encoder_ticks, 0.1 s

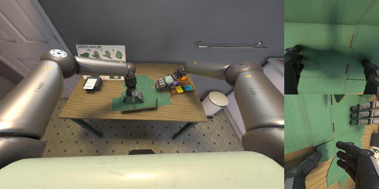R joints 86 29 -127 56 -22 54 48, 649 -157 844, -8 70 -71, -6 71 70, 32, tips 0 -31 148, 23 18 147, 0 18 147, -23 18 147. L joints 92 12 -118 82 -62 6 75, 548 54 817, 0 -2 -100, -7 100 -2, 126, tips 0 76 143, 23 -71 147, 0 -71 147, -23 -71 147. Torso joints 741. Base. Camera 126 -3 1459, 60 -2 -80, -3 -100 0
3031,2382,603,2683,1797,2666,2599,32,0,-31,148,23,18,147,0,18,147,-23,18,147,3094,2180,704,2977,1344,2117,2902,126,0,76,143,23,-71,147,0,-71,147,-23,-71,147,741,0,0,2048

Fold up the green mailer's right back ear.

3056,2388,618,2723,1780,2651,2613,20,0,-24,147,23,18,147,0,18,147,-23,18,147,3078,2165,693,2959,1347,2114,2901,114,0,69,146,23,-68,148,0,-69,148,-23,-69,147,740,0,0,2048
